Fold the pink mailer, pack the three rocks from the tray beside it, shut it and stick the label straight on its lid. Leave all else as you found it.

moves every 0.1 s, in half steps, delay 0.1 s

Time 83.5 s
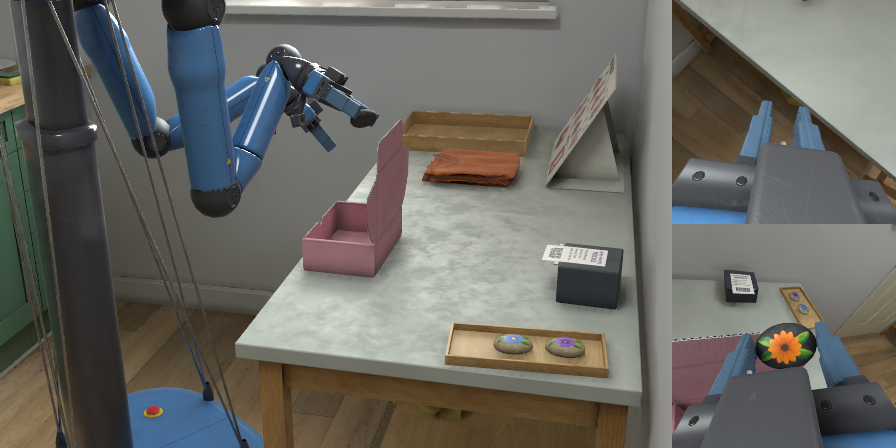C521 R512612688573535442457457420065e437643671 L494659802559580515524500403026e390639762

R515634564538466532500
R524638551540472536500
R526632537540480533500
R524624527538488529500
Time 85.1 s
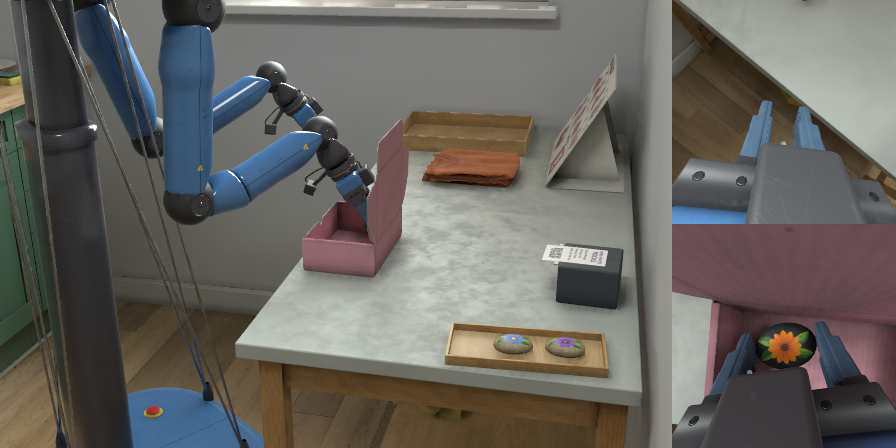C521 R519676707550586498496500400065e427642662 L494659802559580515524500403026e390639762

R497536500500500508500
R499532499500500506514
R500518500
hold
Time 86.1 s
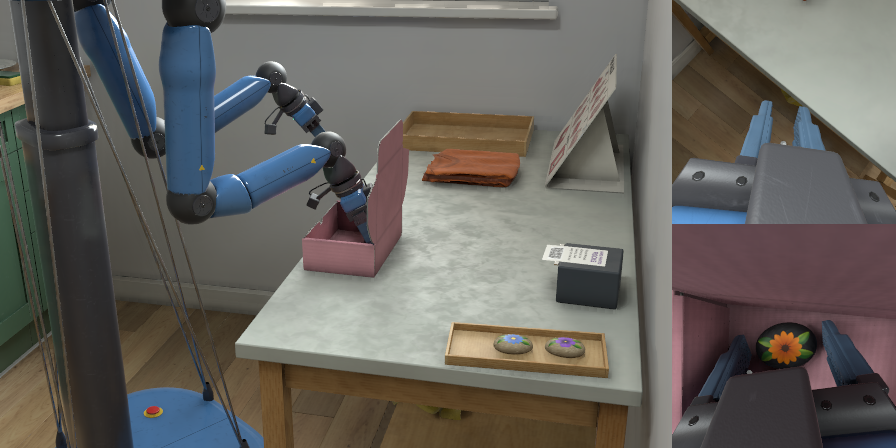C521 R519686707544590498496500400079e428642663 L494659802559580515524500403026e390639762

R500434500499500486500
R500414500499500477500
R499404499499502472500
R496392499496510472500
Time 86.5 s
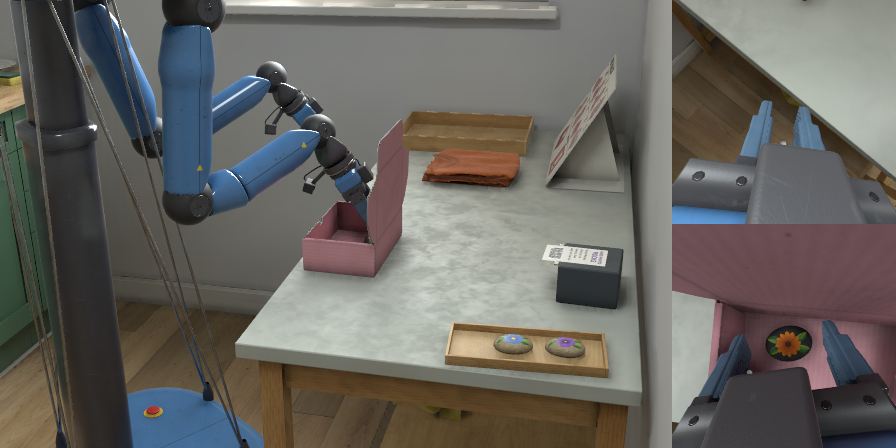C521 R519671707555583497496500400079e426642662 L494659802559580515524500403026e390639762

R493384499494520473500
R491376495494528471500
R489366488497534465500
R492362479499542462500
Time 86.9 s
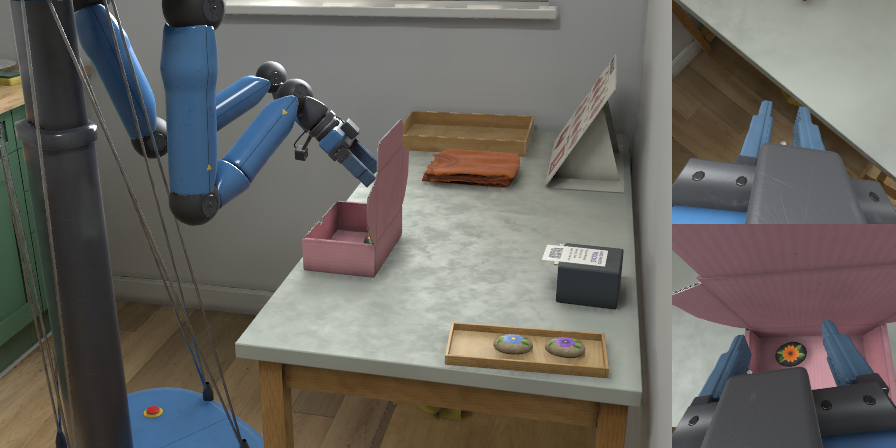C521 R517644706571569484479499402079e429642662 L494659802559580515524500403026e390639762

R501364469504548460497
R517378451508552464500
R536400433510552471500
R555430412513548482500
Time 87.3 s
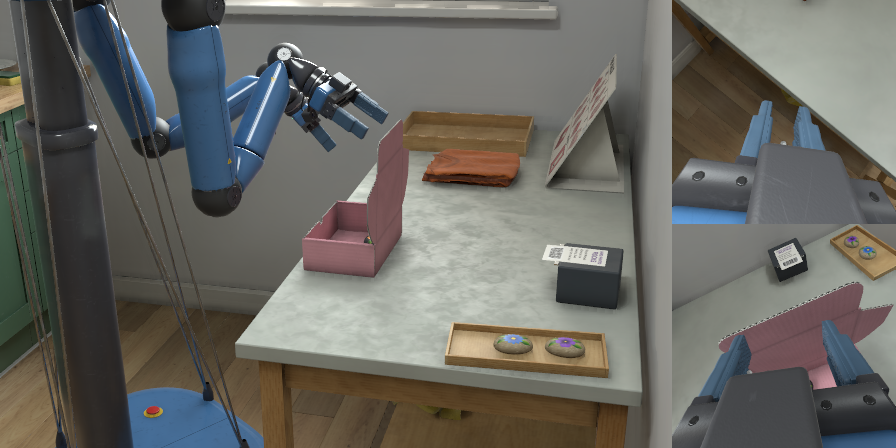C521 R519616697577549459447513416078e439643673 L493659802559580515524500403026e390639762

R567456396517542493500
R569480387517532502500
R566498385515522508500
R563512382513514512500
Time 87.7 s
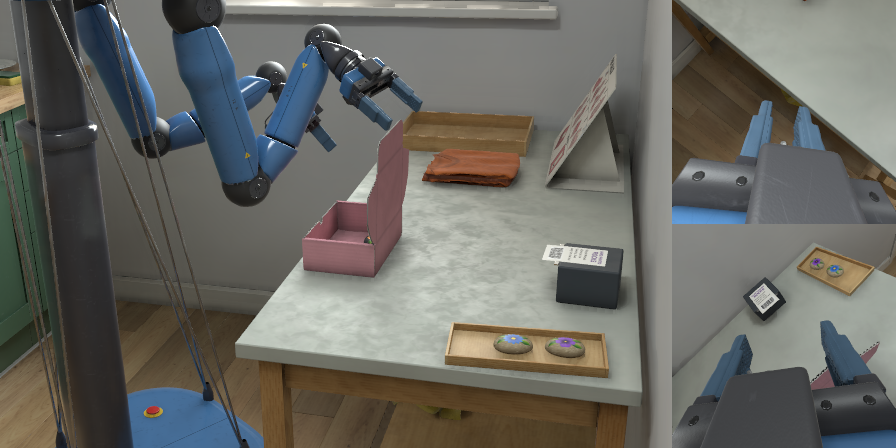C521 R533608674564553445426523436076e452640681 L494659802559580515524500403026e390639762

R559522384512508516500
R555532385508502521500
R552542385504494525497
R549550386503486527500
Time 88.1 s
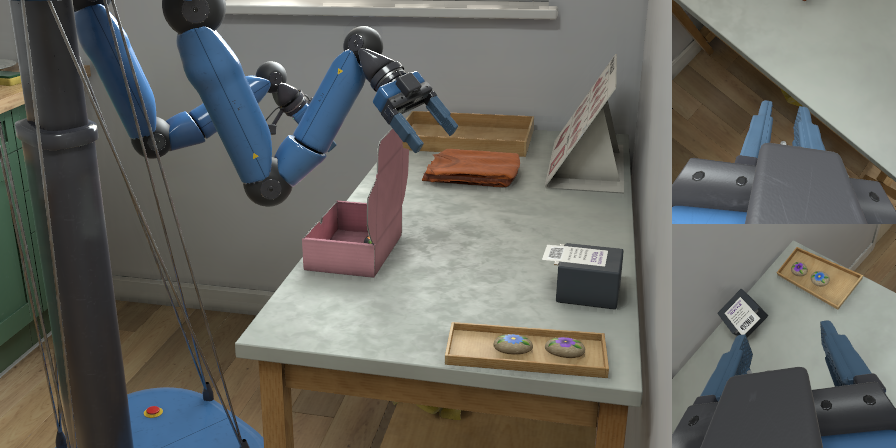C521 R545614649554566447421517441076e464638674 L494659802559580515524500403026e390639762

R547556389503482527500
R543562390501478525500
R541566392500472524500
R538572395500468521500
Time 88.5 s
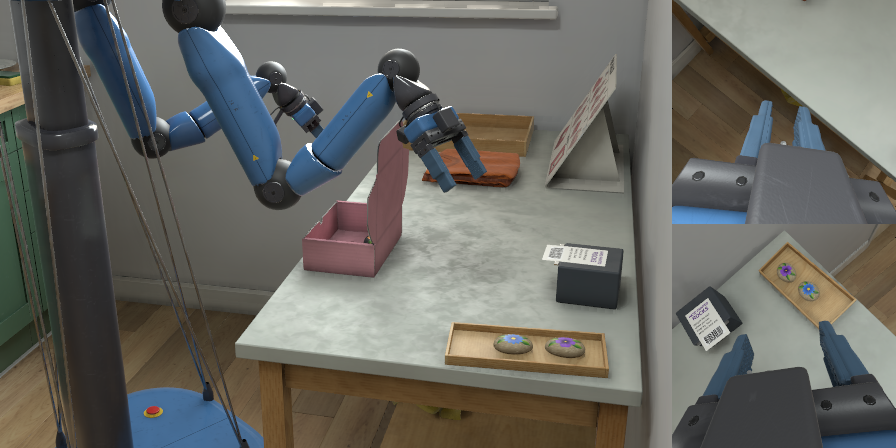C521 R555627624546577456428503430073e470636663 L494659802559580515524500403026e390639762

R533578398501466517500
R529588402504462514500
R527592411505460512500
R523598427506460508500
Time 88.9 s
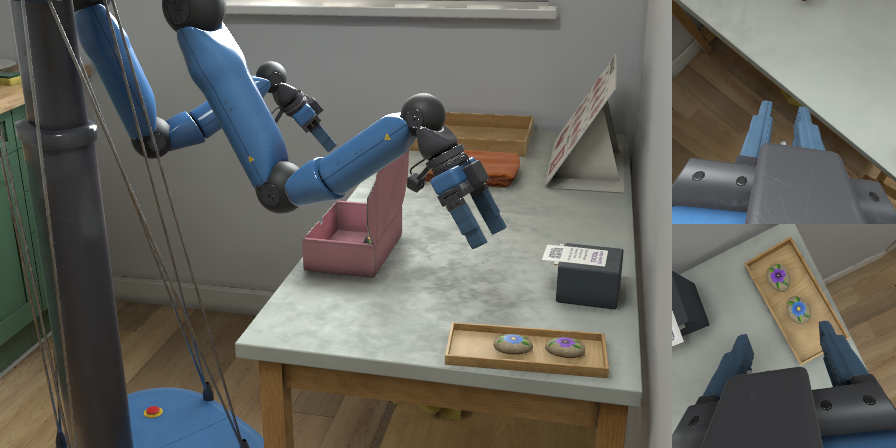C521 R562645602546584470450496413073e472634652 L494659802559580515524500403026e390639762

R520598442507460504500
R512584460506468503500
R506560476504476501500
R502534489503486500500
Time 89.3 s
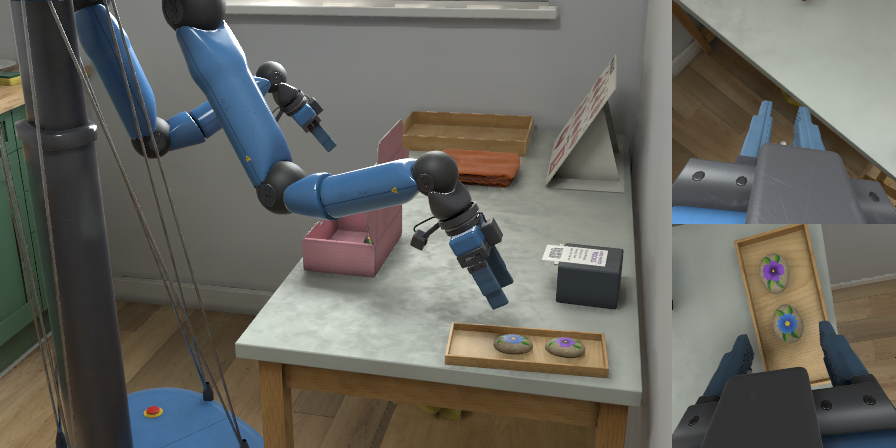C521 R566664591548587486475499403073e473631644 L494659801559580515524500403026e390639762

hold
hold
hold
R514524496502502504495
R527548494503504508493
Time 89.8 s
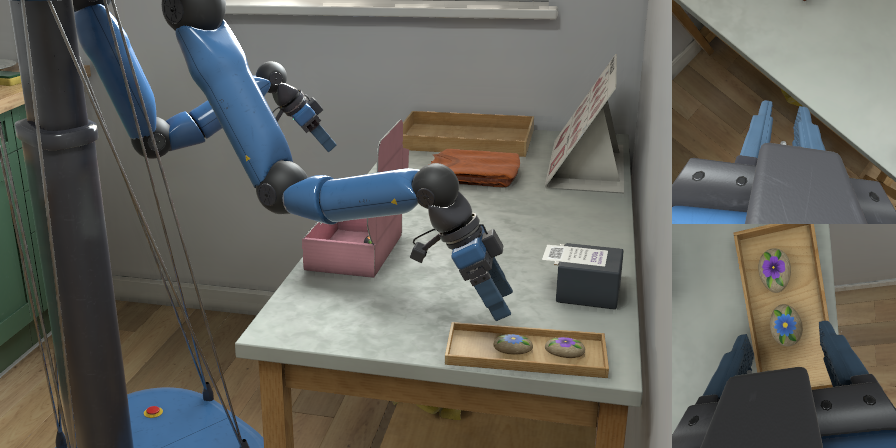C521 R566667590549586489479500402073e473630642 L494659802559580515524500403026e390639762

R527548494503504508500
R520538496500502506496
R513534498499502504500
R506532500500502503500
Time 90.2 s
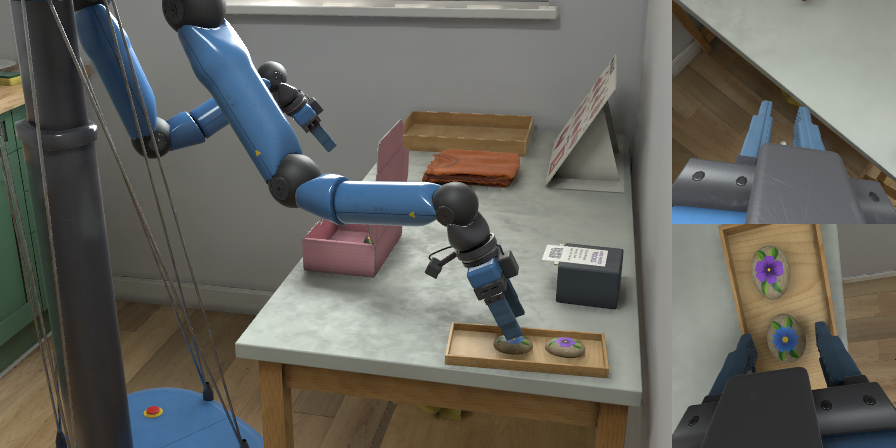C521 R572677589544589490477500403065e479626640 L494659801559580515524500403026e390639762

R501532499
R500532500
R500518500
R500504500
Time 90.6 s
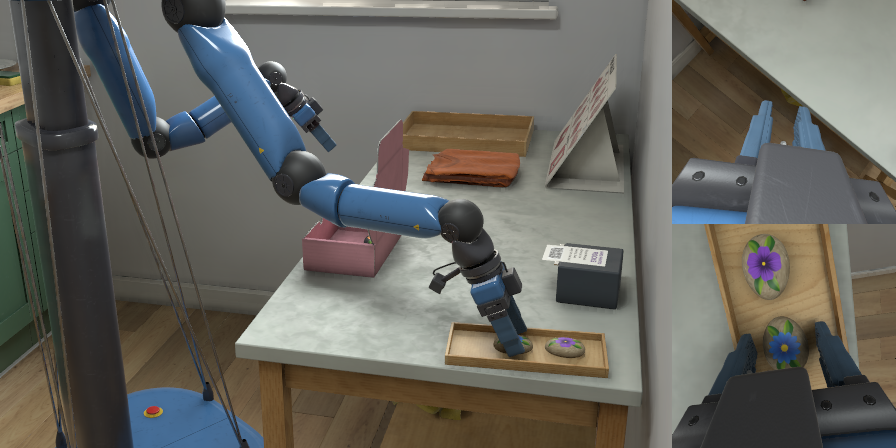C521 R572685589542590489476500403065e481625639 L494659802559580515524500403026e390639762

hold
R497500500500500500460
R499500499500500500460
R500500500500500500460
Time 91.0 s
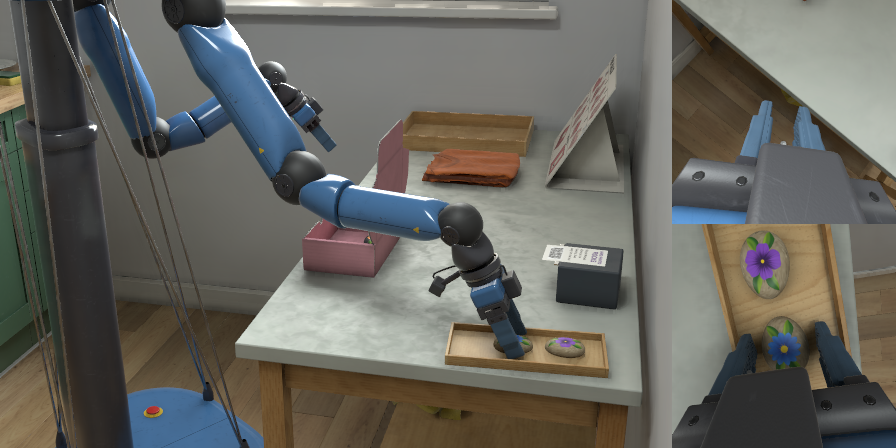C521 R572685589543590489476500403065e481625639 L494659802559580515524500403026e390639762

hold
hold
R500500500500500500460
R500500500500500500490
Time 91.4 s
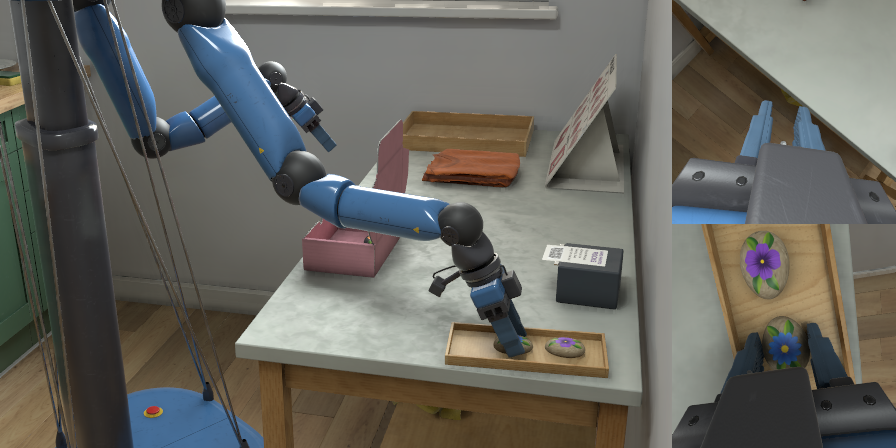C521 R572685589543590489476500403049e481625639 L494659802559580515524500403026e390639762

R500500500500500500490
R500500500500500500490
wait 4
R500474500
R500448500
R496432502496502502500
R488426505490506502500
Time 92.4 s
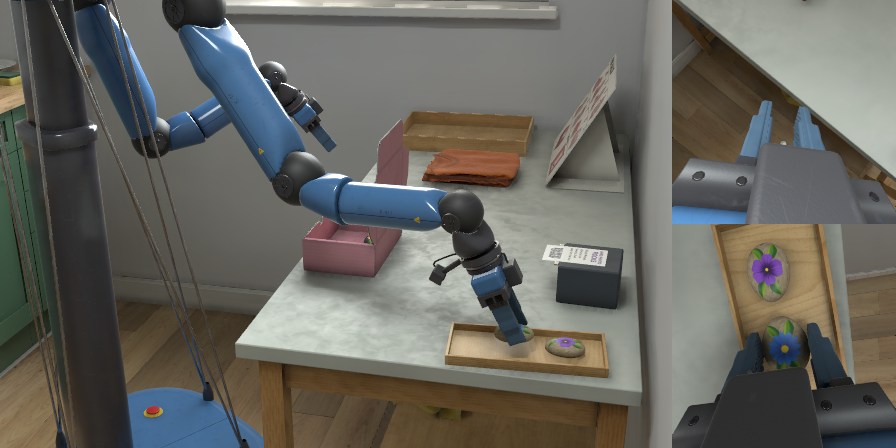C521 R572678589542590489476499403049e480625639 L494659801559580515524500403026e390639762

R468420514478516504500
R446414527468524506500
R423420544471530506500
R405430554478534507500
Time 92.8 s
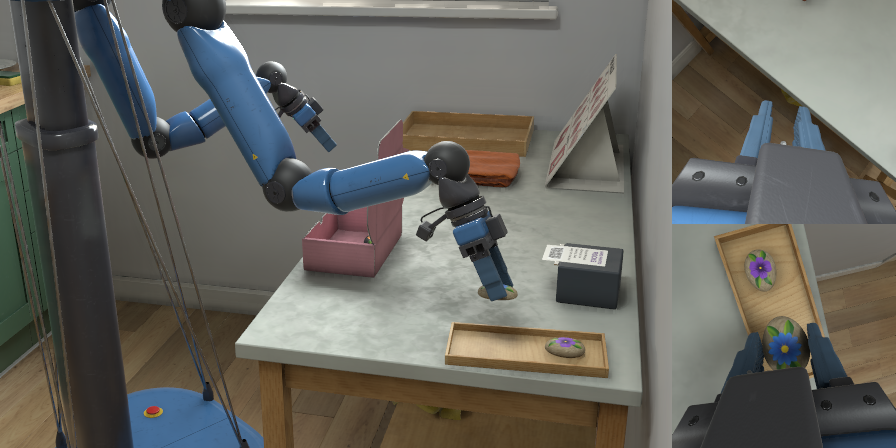C521 R563660594536587467463481409049e475631647 L494659802559580515524500403026e390639762

R397436558483536504500
R392438556487538499500
R391440558488538495500
R392442556484538491500
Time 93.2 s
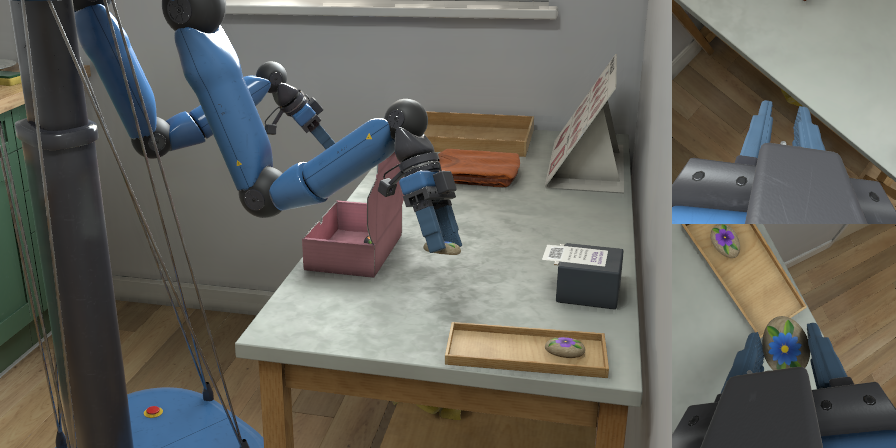C521 R540646607524582449440471425049e463638658 L494659802559580515524500403026e390639762

R393446559480534487500
R393454565475530486500
R395474572473520489500
R396492579471506493500
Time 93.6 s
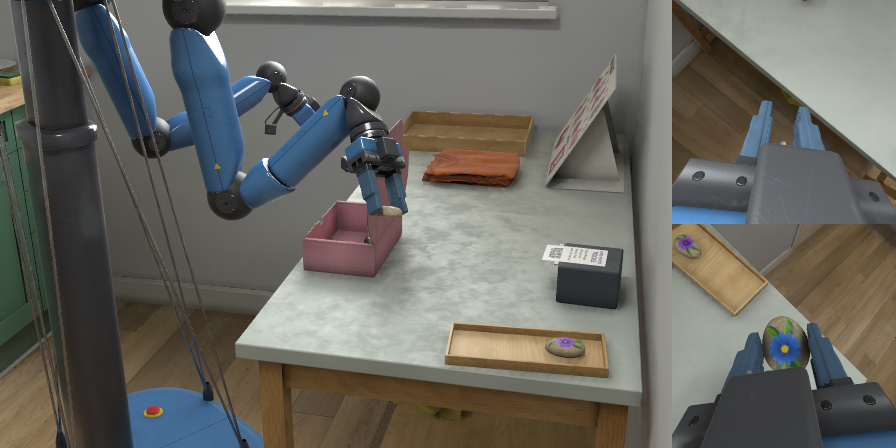C521 R517635621518570431422468447049e447642667 L494659802559580515524500403026e390639762

R409512583473490500500
R427530587478476507500
R453548597489464506500
R477560609503456506500
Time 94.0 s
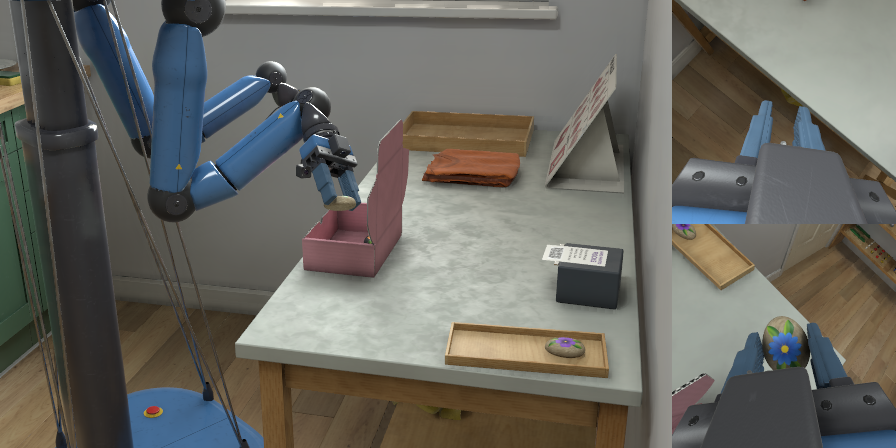C521 R499639641526557422428458445048e419641664 L493659802559580515524500403026e390639762

R505564620521458503500
R529560626537464498500
R545558624545476492500
R553556615549488490500
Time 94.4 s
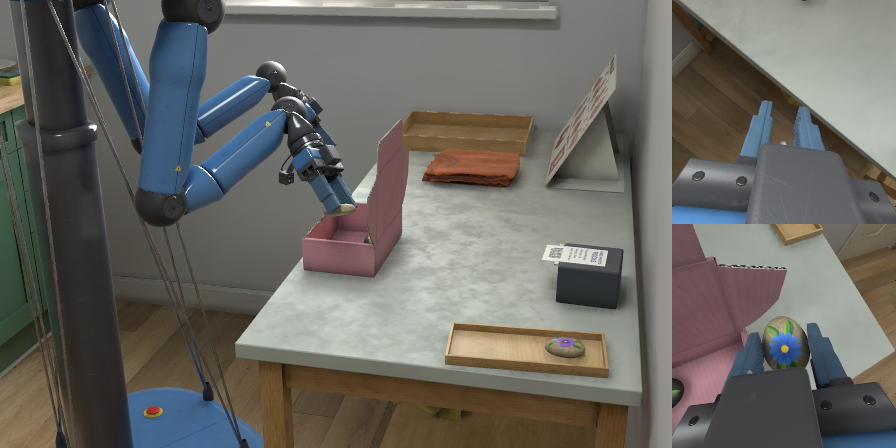C521 R502652667547568444447471420048e415639653 L494659801559580515524500403026e390639762

R547552585545498492500
R537548552535504494500
R523532526520504496500
R508512510
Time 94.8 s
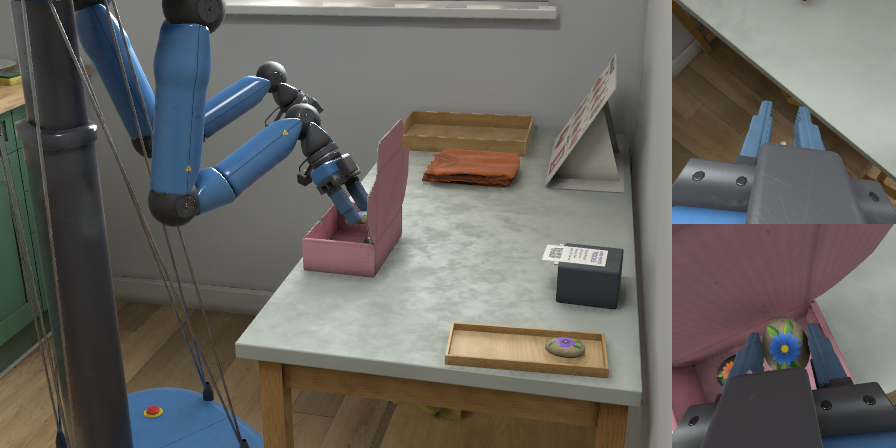C521 R511663683551578465446498416048e420641657 L494659802559580515524500403026e390639762

hold
hold
R500528500506500508500
R500554500511500515500
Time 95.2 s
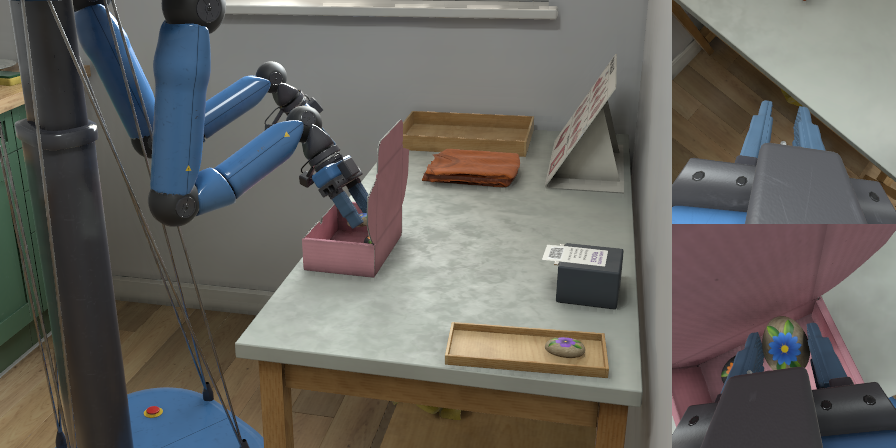C521 R512665684551579467446500416048e420641657 L494659802559580515524500403026e390639762

R500560500511500515500
R499554501509500514500
R499546501508500512500
R500538500506500508500
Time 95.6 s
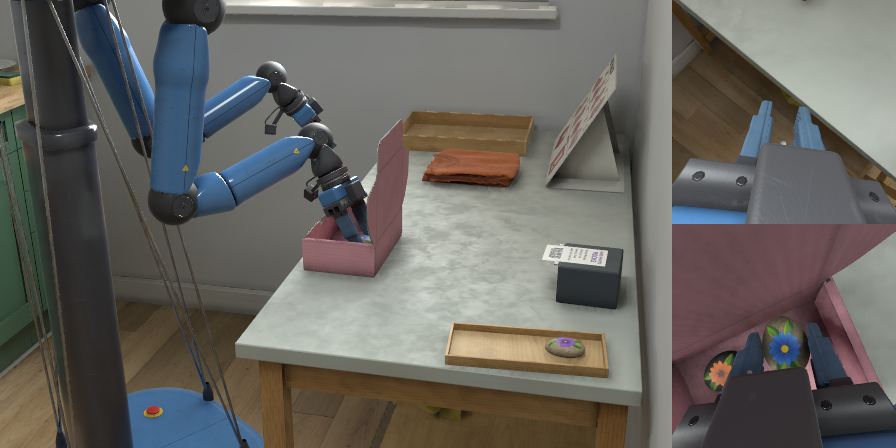C521 R512678684541587473446500416048e420641659 L494659802559580515524500403026e390639762

R500534500505498507500
R499534501503498506515
R499520501503500503514
hold
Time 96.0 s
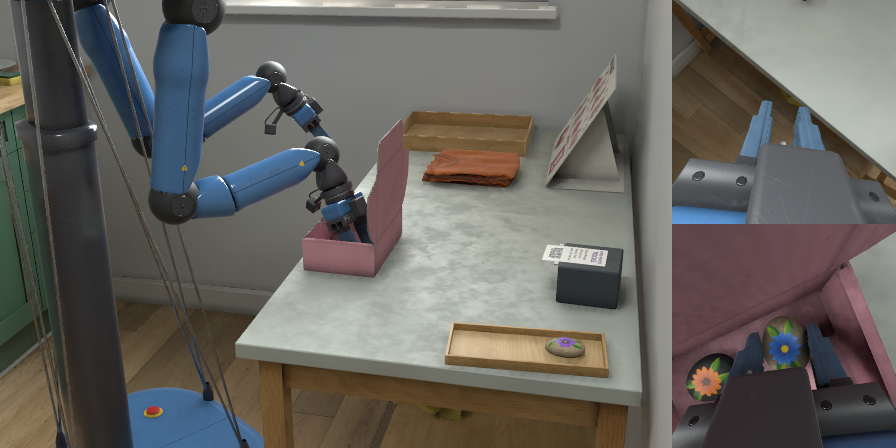C521 R512686684537590476446500416048e420641660 L494659802559580515524500403026e390639762

hold
hold
hold
hold
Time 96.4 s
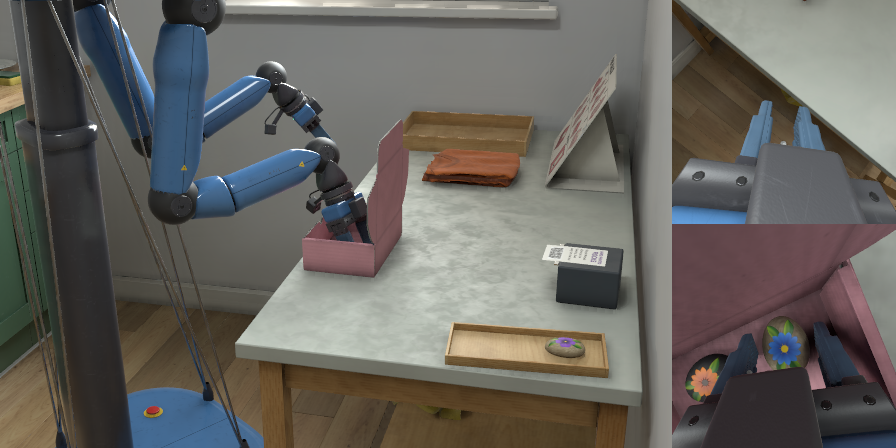C521 R512686684537590477446500416062e419641660 L494659802559580515524500403026e390639762

hold
R500470500496500496500
R501438499491500489500
R501418499488500481500
R498412496483496480500
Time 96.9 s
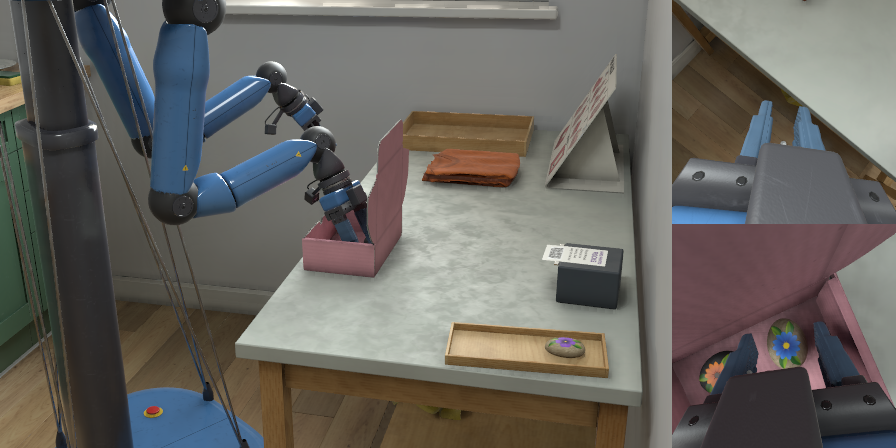C521 R512676684542586473446500416062e420641660 L494659802559580515524500403026e390639762

R491422483476486494500
R483438468465474509500
R479450452458468519500
R475458435453470528500
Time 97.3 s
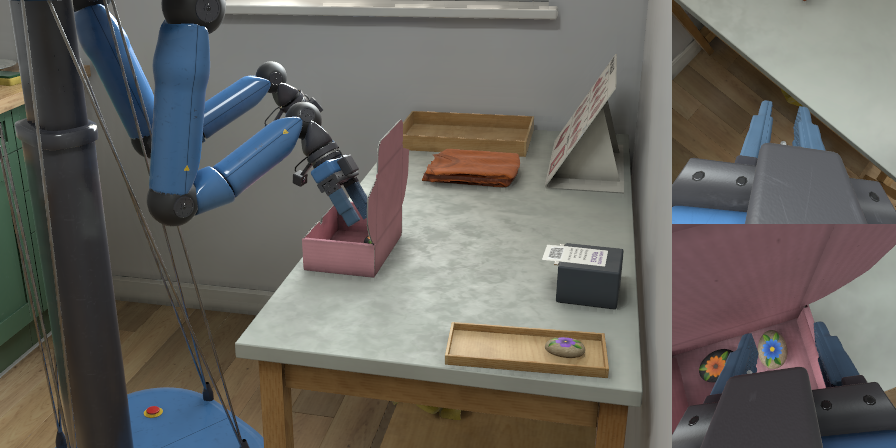C521 R509660679548579462459482410062e420641657 L494659802559580515524500403026e390639762

R475464421452474532500
R476464411452476535500
R482462400454480539500
R490458391458482543500
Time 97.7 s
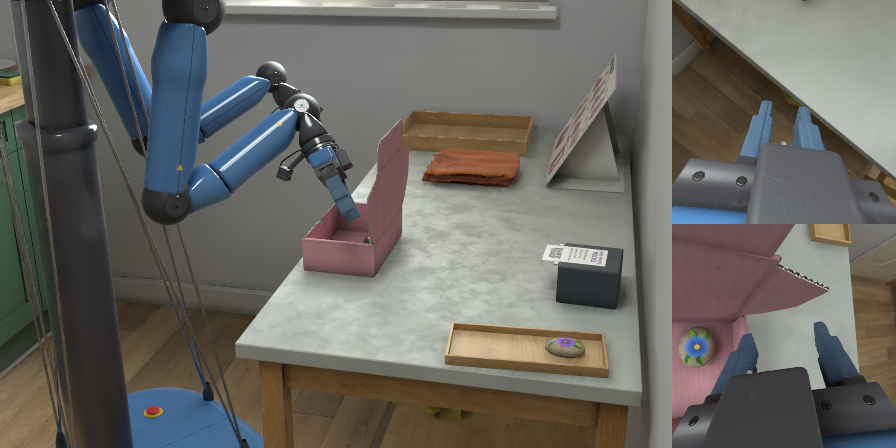C521 R504652660538573444487444418062e417640658 L494659802559580515524500403026e390639762

R504454388470484543500
R523452388483486536500
R547456394497488521500
R566462400506490508503
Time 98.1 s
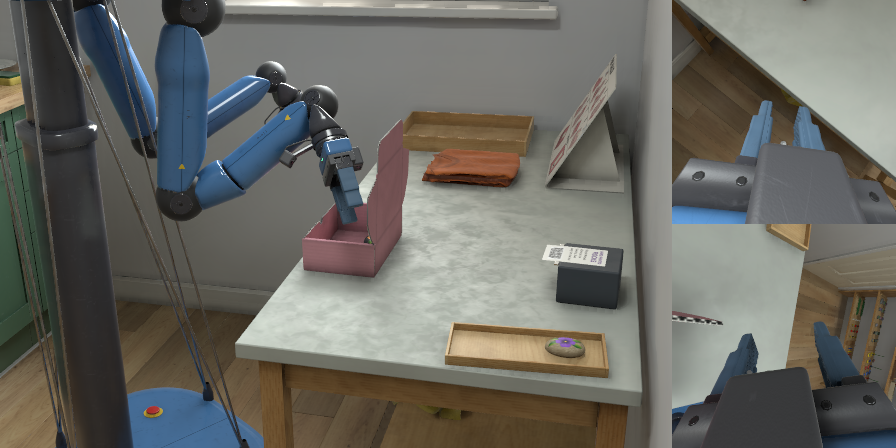C521 R506642636525572435516431429062e422642667 L494659802559580515524500403026e390639762

R583476408512490495500
R598492416519492485500
R607508427520496481500
R611522433520500478500
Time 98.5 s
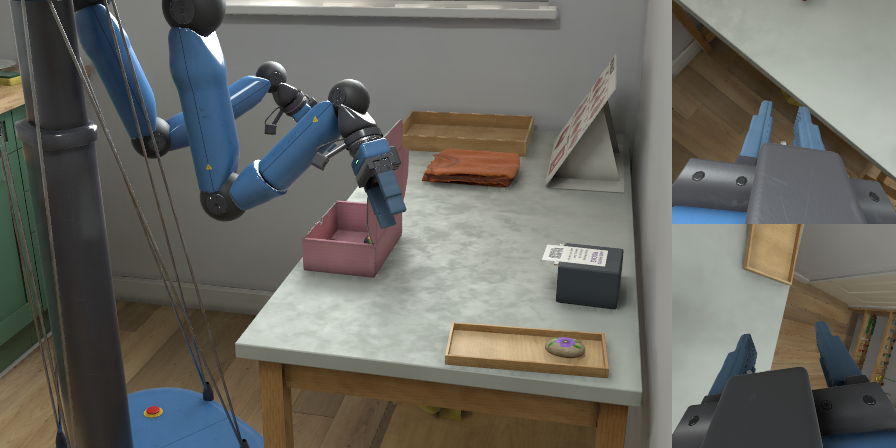C521 R525639617532578446518439423065e443643667 L494659802559580515524500403026e390639762

R613532440520502478500
R615536445519502476500
R615538447520504475500
R613540449520504475500
